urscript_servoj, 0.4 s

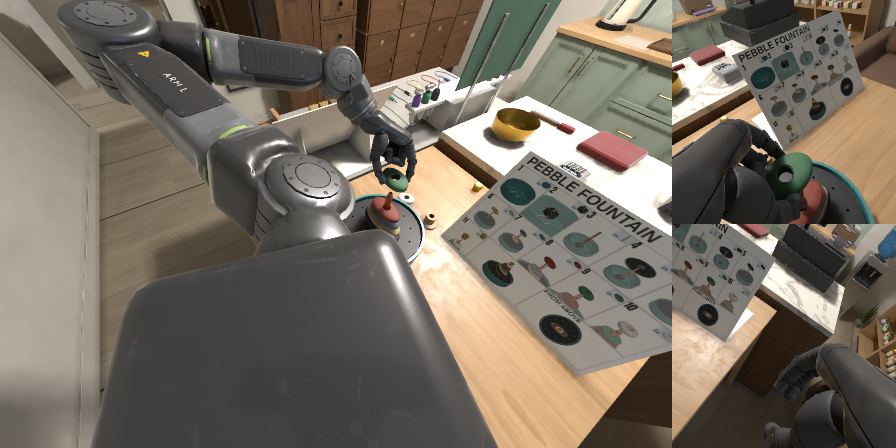R joints 93 89 -74 129 -85 67 -155, 349 -299 303, -4 13 -99, 94 33 0, 30, tips 15 24 124, 24 69 125, 6 70 125, -10 40 66, -22 40 60. L joints 69 130 -78 131 133 -46 -13, 216 380 254, -6 -46 -89, -99 13 0, 20, tips 15 -30 123, 16 -85 126, 6 -45 63, -10 -43 56, -22 -42 51. Torso joints 386. Base. Head 75 56. Camera 7 68 605, 15 53 -83, 96 -26 0
servoj([1.6201, 1.5598, -1.2910, 2.2466, -1.4854, 1.1755, -2.7112]) # right
rq_move(175) # right
set_thumb([0.015, 0.024, 0.124]) # right
set_index([0.024, 0.069, 0.125]) # right
set_middle([0.006, 0.070, 0.125]) # right
set_ring([-0.010, 0.040, 0.066]) # right
set_little([-0.022, 0.040, 0.060]) # right
servoj([1.2095, 2.2614, -1.3622, 2.2912, 2.3218, -0.8000, -0.2348]) # left
rq_move(202) # left
set_thumb([0.015, -0.030, 0.123]) # left
set_index([0.016, -0.085, 0.126]) # left
set_middle([0.006, -0.045, 0.063]) # left
set_ring([-0.010, -0.043, 0.056]) # left
set_little([-0.022, -0.042, 0.051]) # left
set_torso([0.386])
set_base([0.000, 0.000, 0.0000])
set_head([1.3053, 0.9834])

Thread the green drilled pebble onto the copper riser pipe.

servoj([1.6211, 1.5626, -1.2903, 2.2491, -1.4842, 1.1753, -2.7112]) # right
set_thumb([0.015, 0.023, 0.124]) # right
set_ring([-0.010, 0.040, 0.065]) # right
set_little([-0.022, 0.040, 0.059]) # right
servoj([1.2233, 2.2115, -1.3938, 2.2811, 2.3208, -0.8095, -0.2897]) # left
rq_move(241) # left
set_thumb([0.017, -0.047, 0.118]) # left
set_index([0.017, -0.066, 0.124]) # left
set_ring([-0.011, -0.042, 0.056]) # left
set_little([-0.021, -0.042, 0.051]) # left
set_base([0.000, 0.000, -0.0002])
